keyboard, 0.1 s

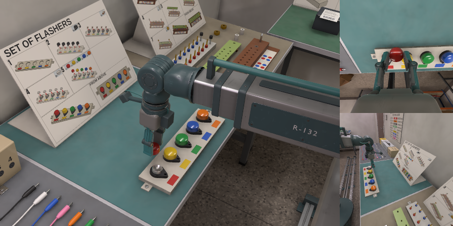R 1 702 720, 0 100 1, 50 -1 86, 36. Camera 771, 4 63 77, 100 -6 0

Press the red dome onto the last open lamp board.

> d2 f2 s7 x10
